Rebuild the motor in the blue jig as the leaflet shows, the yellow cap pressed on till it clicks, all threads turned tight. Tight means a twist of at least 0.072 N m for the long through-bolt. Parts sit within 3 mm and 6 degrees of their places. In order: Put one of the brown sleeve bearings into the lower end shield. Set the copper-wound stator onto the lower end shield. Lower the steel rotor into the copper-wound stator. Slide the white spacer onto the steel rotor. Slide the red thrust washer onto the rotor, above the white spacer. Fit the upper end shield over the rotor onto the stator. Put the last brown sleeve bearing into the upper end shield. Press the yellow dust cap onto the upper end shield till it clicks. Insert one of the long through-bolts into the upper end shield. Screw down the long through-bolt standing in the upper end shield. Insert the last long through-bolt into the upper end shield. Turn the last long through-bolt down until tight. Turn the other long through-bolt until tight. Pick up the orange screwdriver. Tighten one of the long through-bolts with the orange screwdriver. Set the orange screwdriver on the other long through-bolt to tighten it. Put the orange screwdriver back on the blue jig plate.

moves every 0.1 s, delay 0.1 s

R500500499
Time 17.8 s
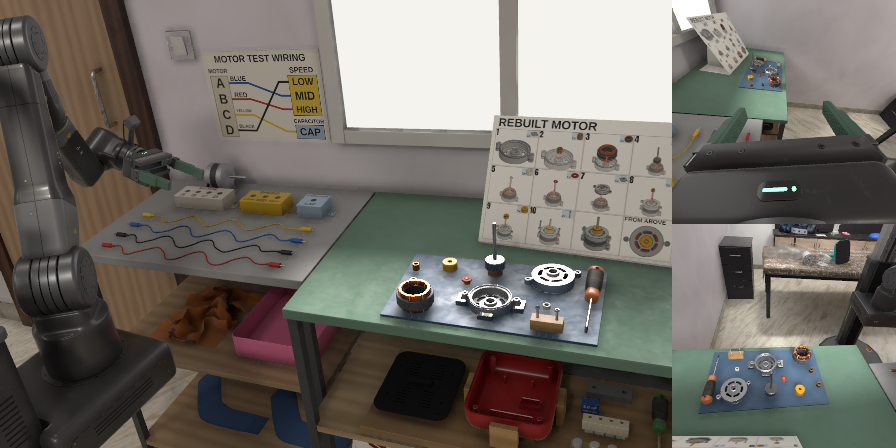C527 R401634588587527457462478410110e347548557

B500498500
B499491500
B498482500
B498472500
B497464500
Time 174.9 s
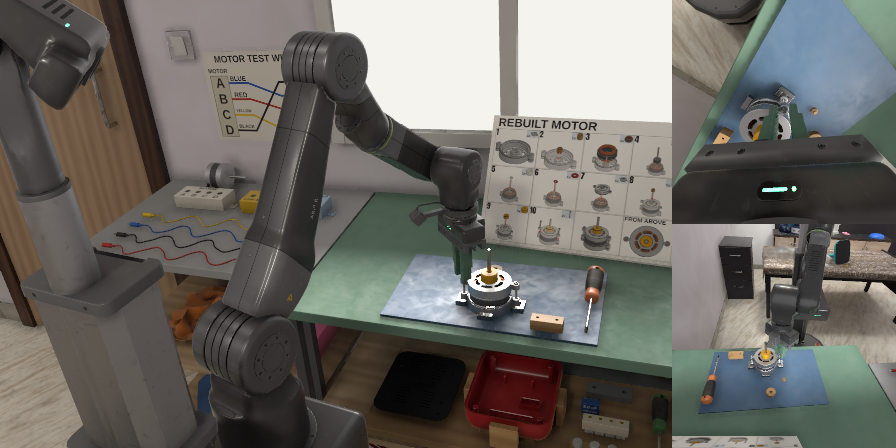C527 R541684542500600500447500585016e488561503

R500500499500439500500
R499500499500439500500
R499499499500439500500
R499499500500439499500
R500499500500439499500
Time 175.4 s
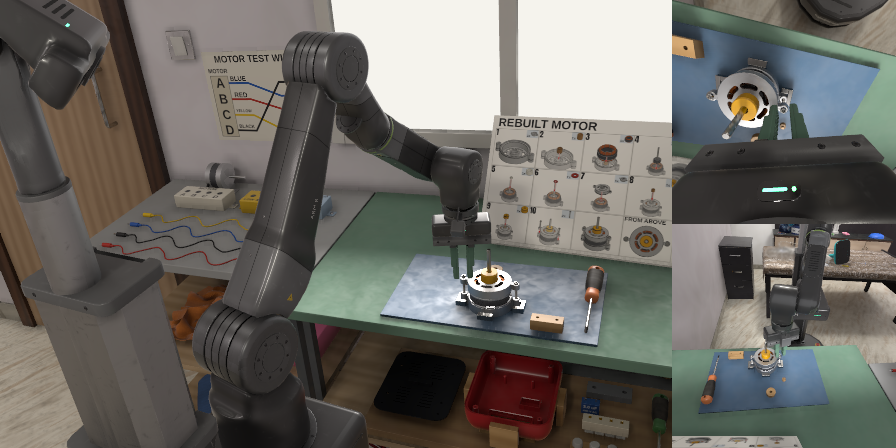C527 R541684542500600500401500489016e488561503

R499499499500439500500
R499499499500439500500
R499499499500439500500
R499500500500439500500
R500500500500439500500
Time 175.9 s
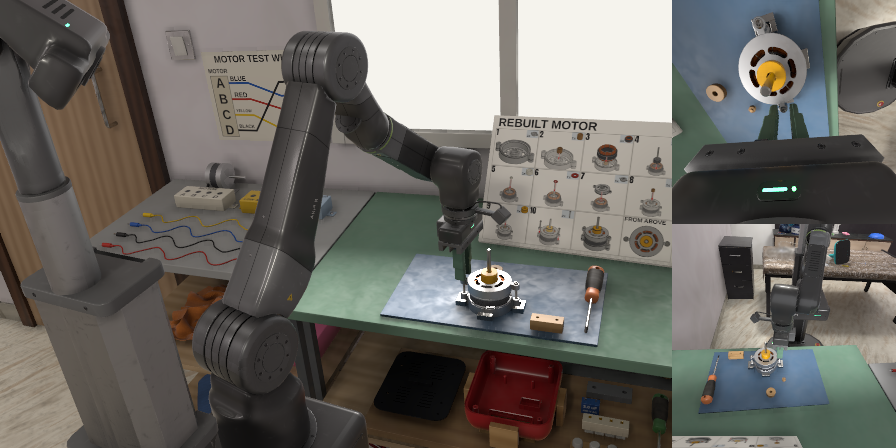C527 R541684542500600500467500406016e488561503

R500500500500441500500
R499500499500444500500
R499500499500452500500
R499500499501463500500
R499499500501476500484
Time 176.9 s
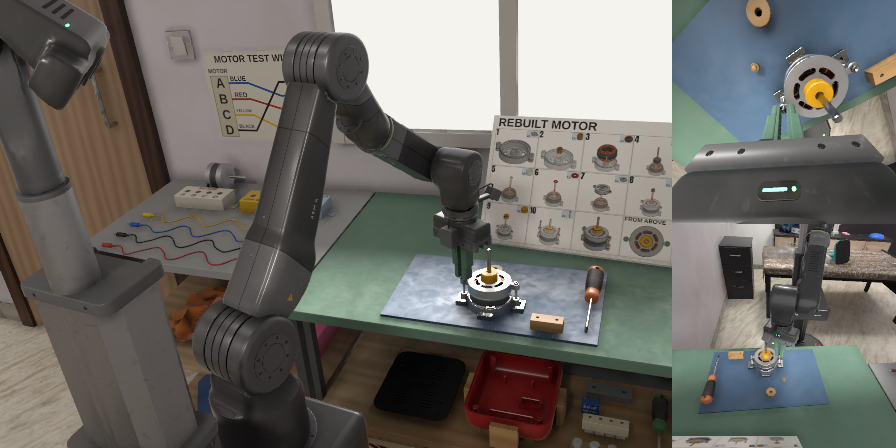C527 R542685541500600500563500422008e489561503

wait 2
R499500500500519500500
R499500500500540500500
R499500500500553500500
R499500500500558500500
R499500500500560500500
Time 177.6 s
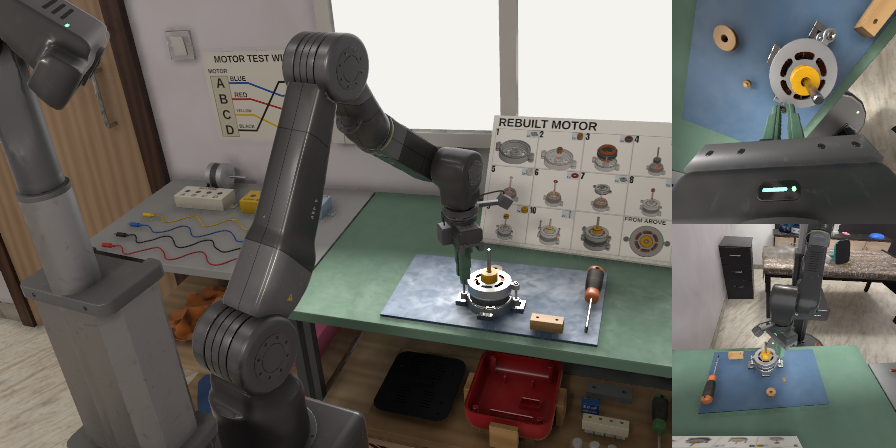C527 R542685542500600500498500400008e489561503

R499500500500561500500
R499500500500561500500
R499500500500561500500
R499500500500561500500
R499500500500561500500
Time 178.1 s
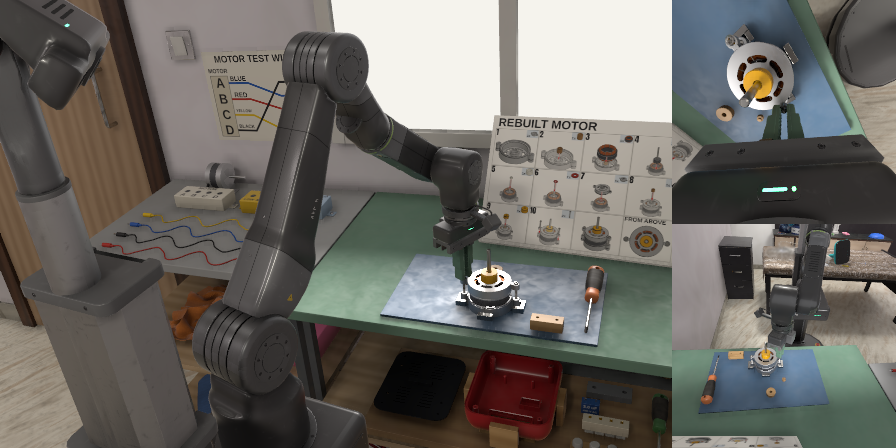C527 R542685542500600500414500448008e489561503

R499500500500561500500
R499500500500561500500
R499500500500561500500
R499500500501561500500
R499500500501561500500
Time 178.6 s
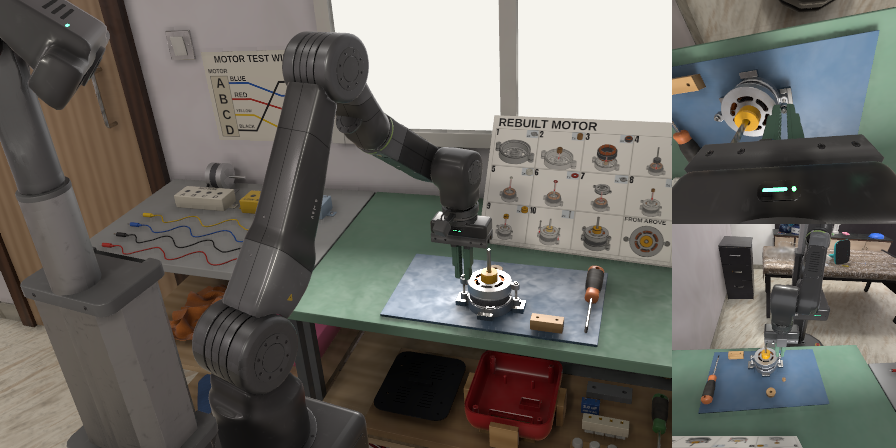C527 R542685542500600500423500564008e489561503

R499500500500562500500
R499500500500562500500
R499500500501561500500
R499500500501561500500
R499500500500561500500
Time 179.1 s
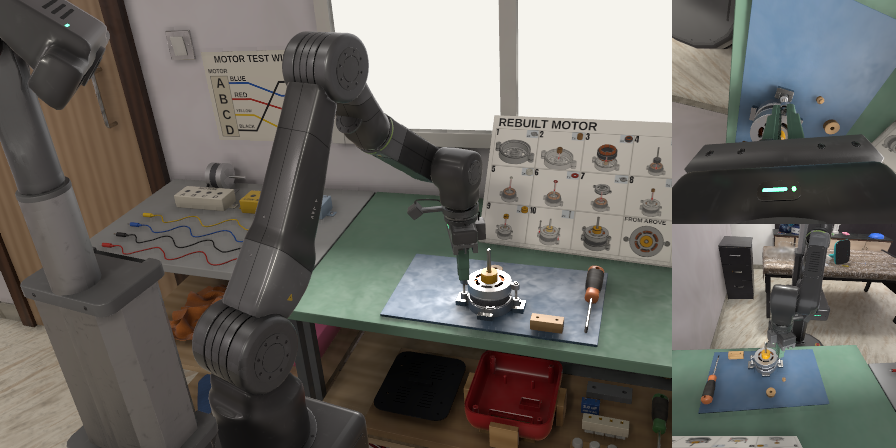C527 R542685542500600500513500599008e489561503

R499500500500561500500
R499500500501561500500
R499500500501561500500
R499500500500561500500
R499500500500558500500
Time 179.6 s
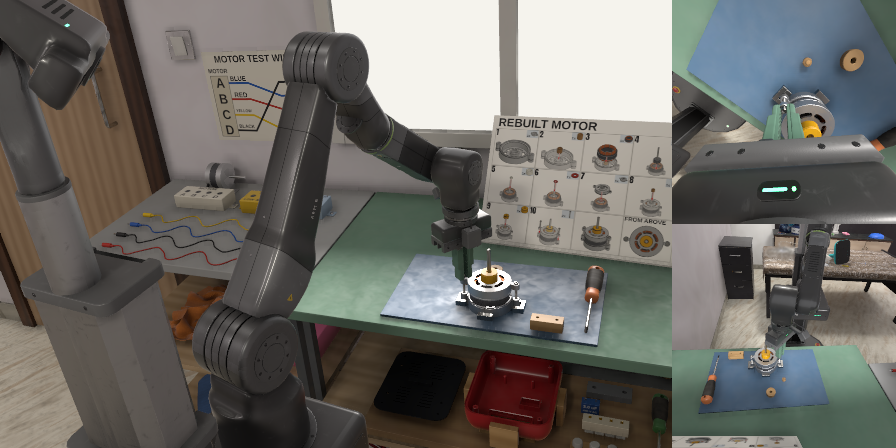C527 R542685541500600500598500521008e489561503

R499500500500552500500
R499500500500542500500
R499500500500531499510
R499499500501517499508
R499499500501506500500
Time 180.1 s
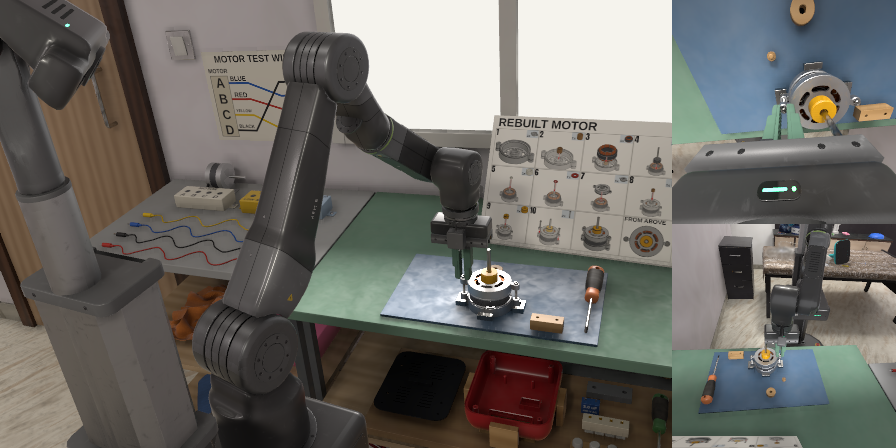C527 R542685542500600500589500455018e488561503

hold
hold
hold
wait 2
R499498499500480500500
R499498499500460500500
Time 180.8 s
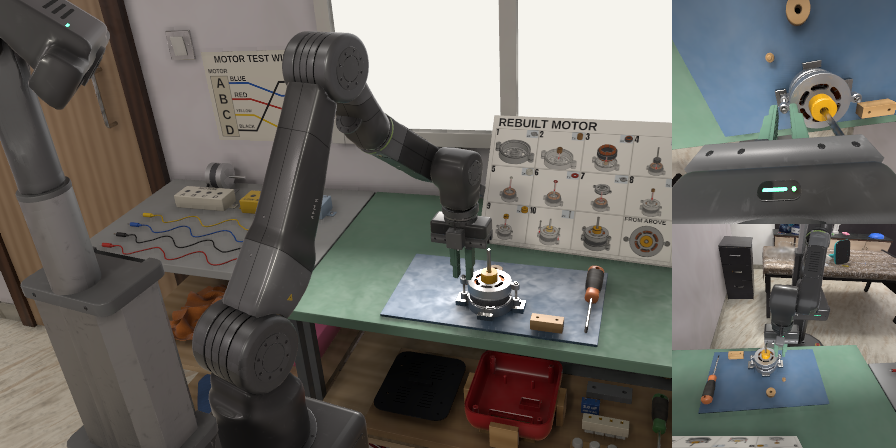C527 R541685542500600500593500464016e488561503

R499498500500448500500
R500499500500442500500
R500499499500439499500
R499500499500439499500
R499499500500439500500
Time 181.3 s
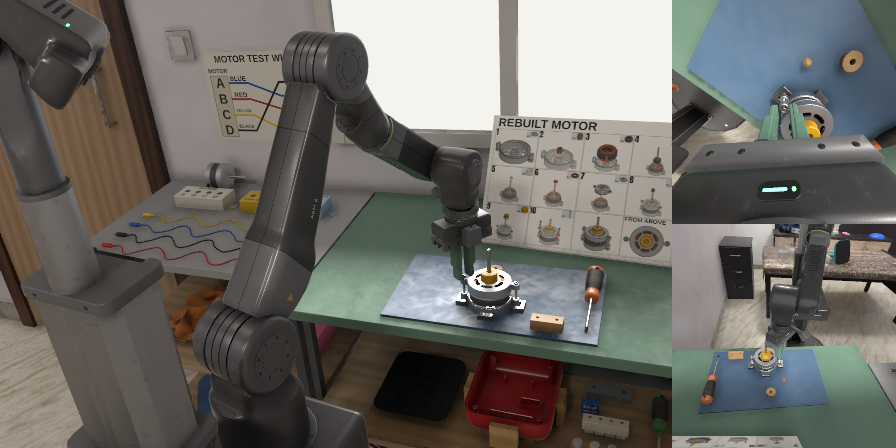C527 R542684542501600500578500562016e488560502

R499499500500439500500
R499499499500439500500
R499500499500439500500
R499500499500439500500
R500499500500439500500
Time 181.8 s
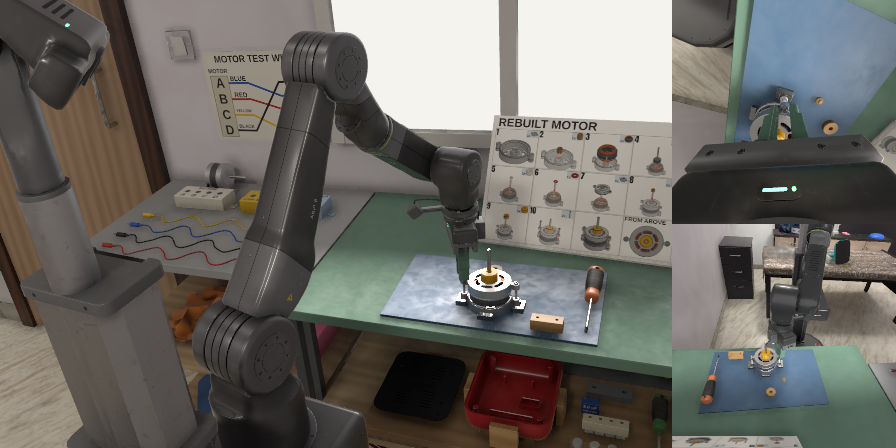C527 R541684542500600500478500598016e488561502

R499499499500439500500
R499499499500439500500
R499499499500439500500
R500499500500439499500
R500500500500439499500
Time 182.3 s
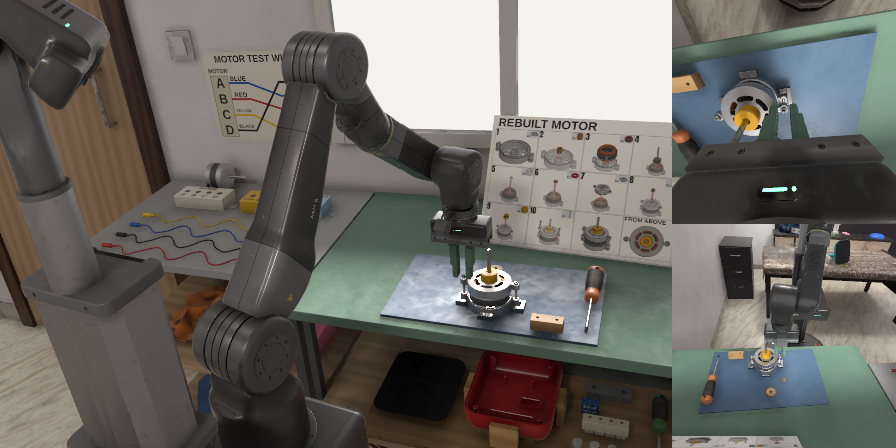C527 R542684542500600500403500523016e488560502

R499500500500438500500
R499499499500438500500
R499499499500439500500
R499499499500439499500
R499500500500439500500
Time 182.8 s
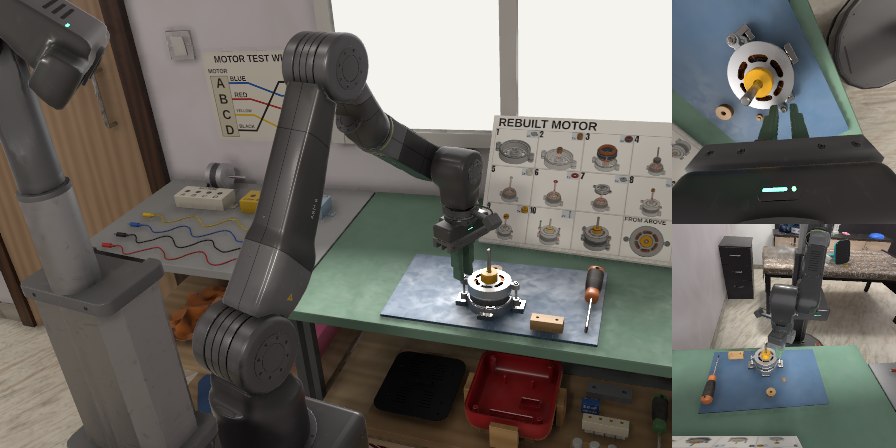C527 R541684542500600500438500422016e488561503

R499500500500439500500
R500500499500440500500
R500500499500443500500
R499501499500447500500
R499501500501457500500
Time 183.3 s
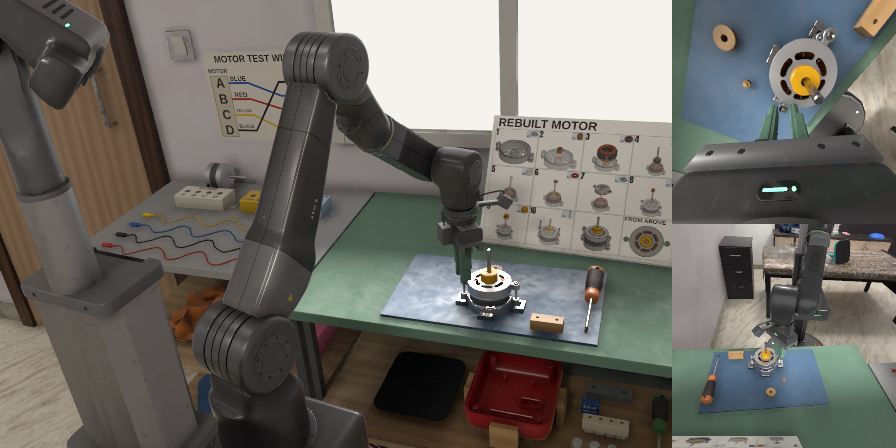C527 R541685541500600499538500407016e489561503

R499500500501469500484
R500500499500484500500
R499500499500494500500
R499500500
hold
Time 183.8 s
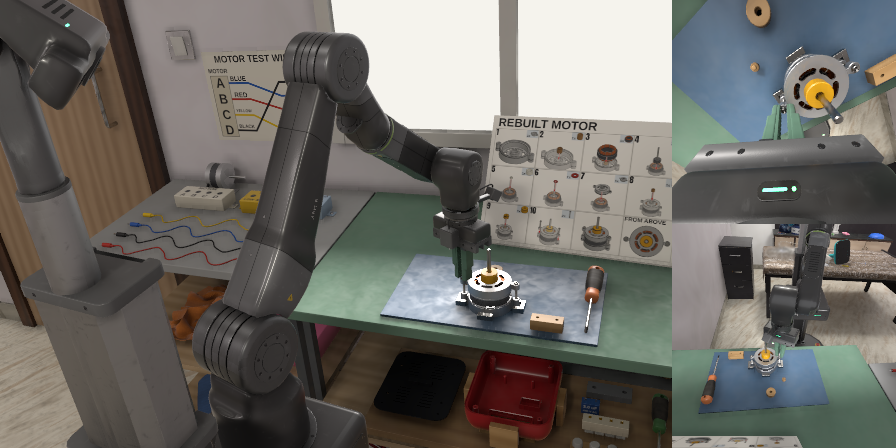C527 R542685541500600500563500423008e489561503

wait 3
R499500500500520500500
R499500500500540500500
R499500500500553500500
R499500500500559500500
R499500500500561500500
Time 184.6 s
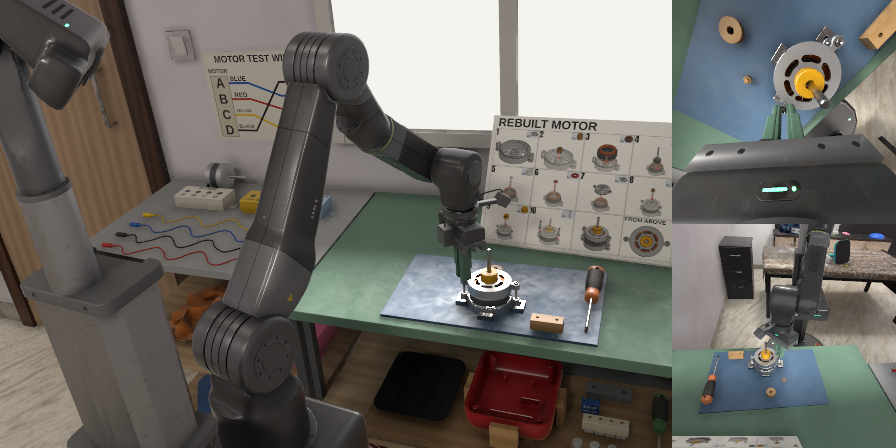C527 R542685542500600500510500400008e489561503

R499500500500561500500
R499500500500561500500
R499500500501562500500
R499500500501562500500
R499500500500561501500
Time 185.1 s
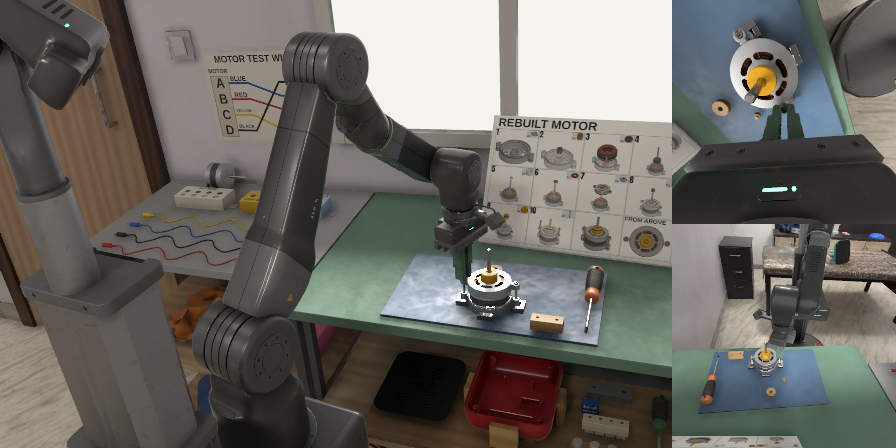C527 R542685542501600500414500449008e488561503

R499500500500561501500
R499500500501561500500
R499500500501561500500
R499500499500561500500
R499500500500562501500
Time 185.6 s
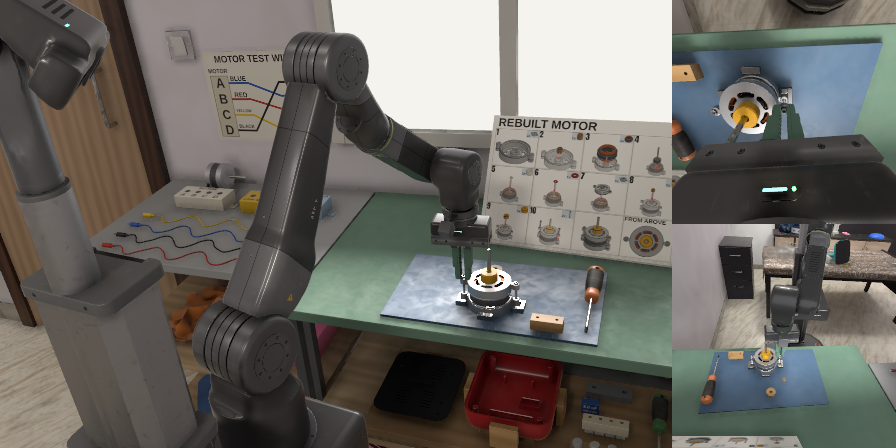C527 R542685542500600500416500554008e488561503

R499500500501562500500
R499500500501561500500
R499500500501561501500
R498500500501561501500
R498500500500561500500
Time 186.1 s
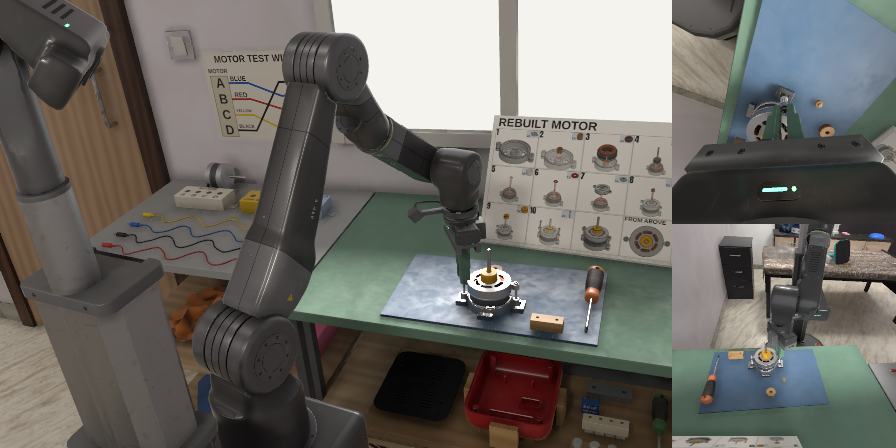C527 R542685542500600500513500599008e489561503

R498500500500561500500
R499500500501562500500
R499500500501562500500
R499500500501561500500
R499500500501557500500
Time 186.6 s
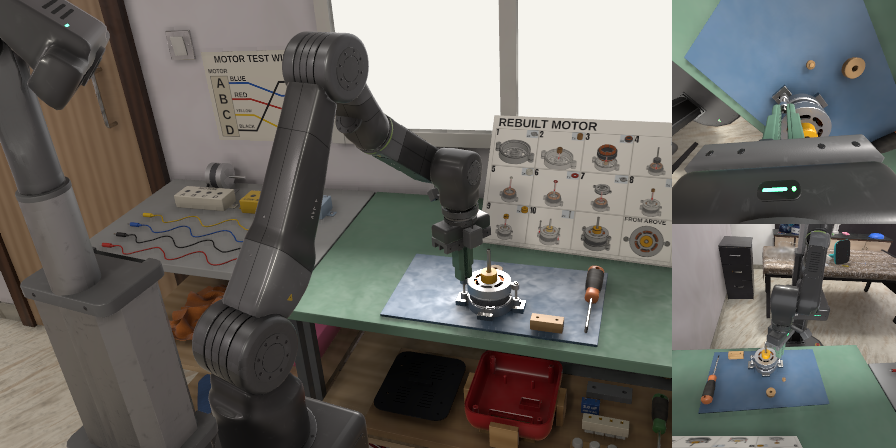C527 R542685541501600499595500531008e488561503

R499500500501552501500
R499500500501542501500
R499500500500531500510
R499499500500517500508
hold
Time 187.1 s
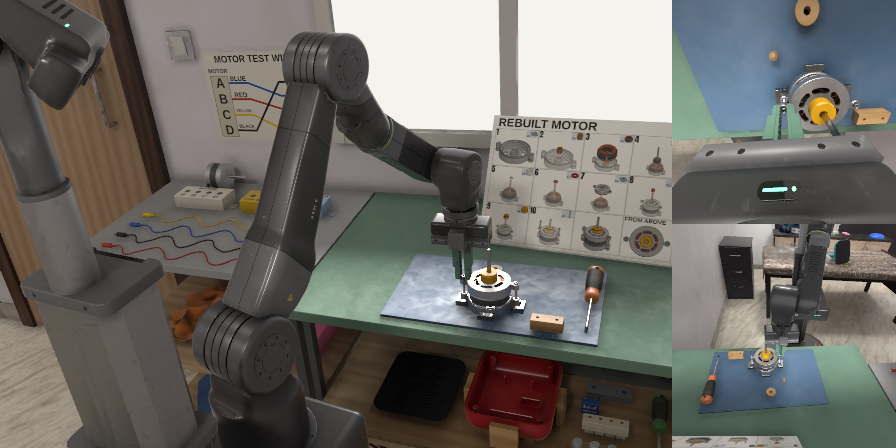C527 R542685541500600499590500456008e489561503

R499499500501501500500
hold
hold
hold
hold
R499498499500481500500
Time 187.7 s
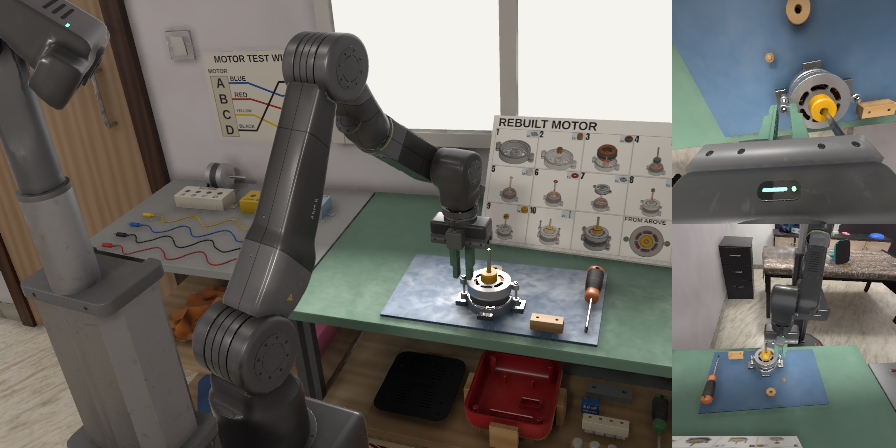C527 R541685542500600500589500454016e488561503

R499497499500460500500
R499498500500447500500
R499499500500442500500
R499499500500440500500
R500499499500439500500
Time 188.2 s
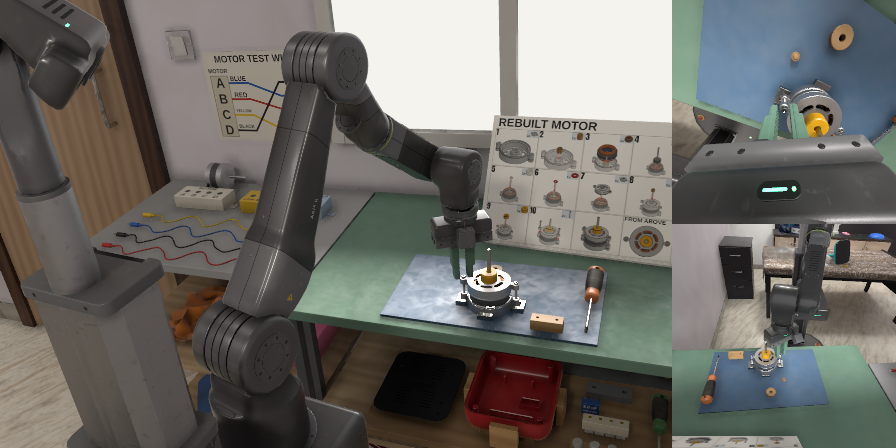C527 R541684542500600500594500533016e488561503

R500499499500439500500
R499500499500439500500
R499500500500439500500
R499499500500439500500
R500499500500439500500
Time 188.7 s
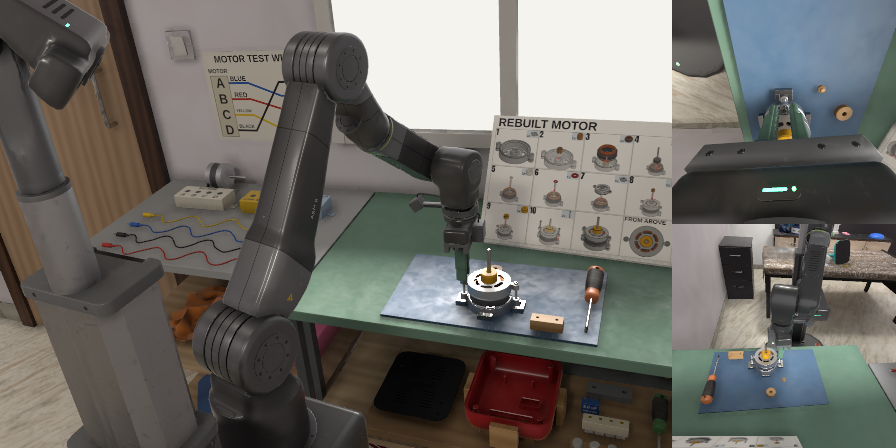C527 R541684542500600500512500599016e488561503

R499499499501439500500
R499500499501439500500
R499499499500438499500
R500499499500438499500
R499499500500439500500
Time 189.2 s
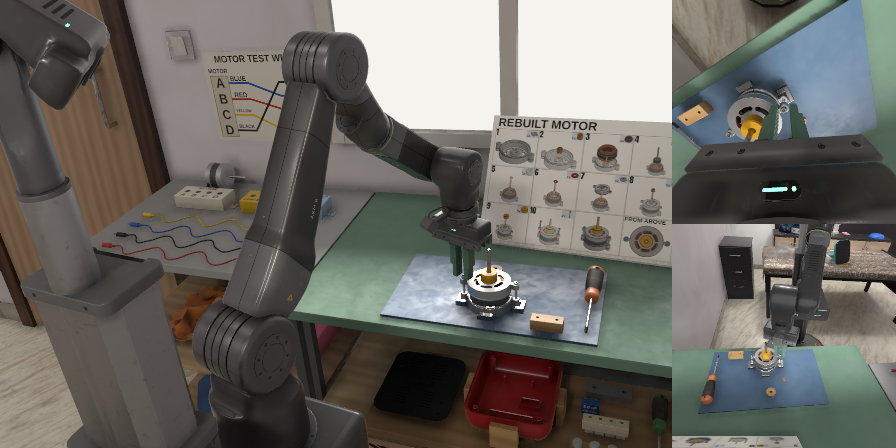C527 R541684542500600500415500553016e488560502

R499500500500439500500
R499500500500439500500
R499499499500439500500
R500499499500439499500
R500499499500439499500
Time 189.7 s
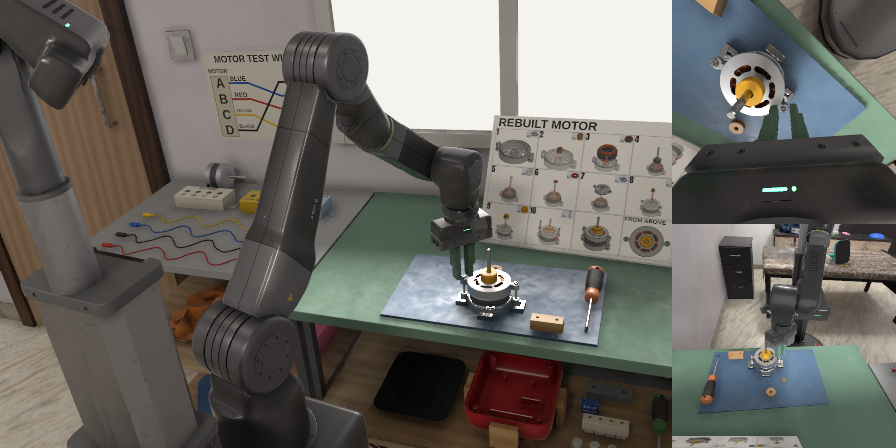C527 R541684542499600500415500447016e488561503

R499499499500439500500
R499500500500439500500
R499500500500439500500
R499501500500442500500
R499501499500448500500
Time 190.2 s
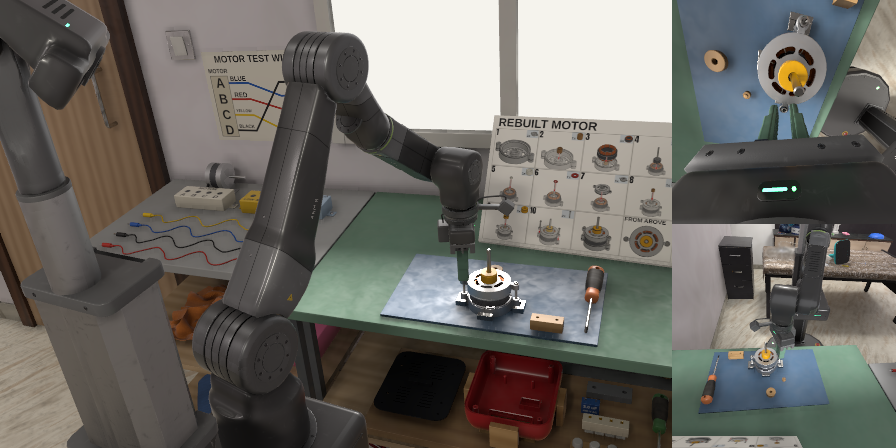C527 R541685542500600500510500401016e489561503

R500501499501458500500
R500500499501469500484
R499500499500483500500
R499500500
hold
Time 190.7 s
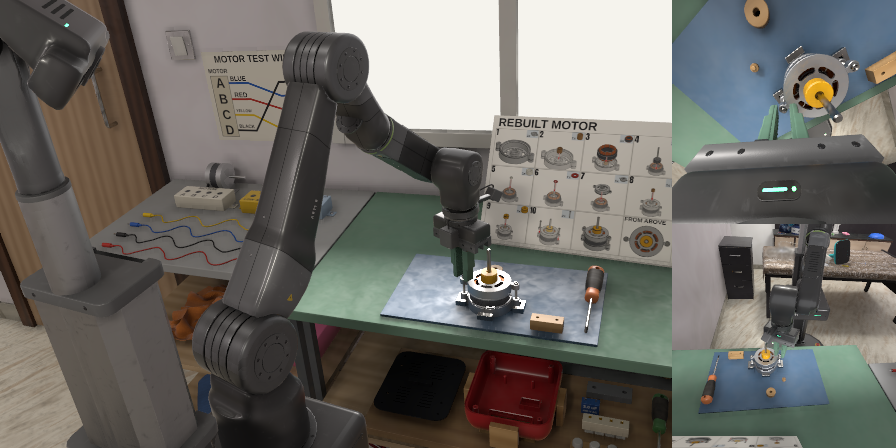C527 R541685541500600500563500422009e489561503

hold
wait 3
R499500500500520500500
R499500500500540500500
R499500500500553500500
R499500500500559500500
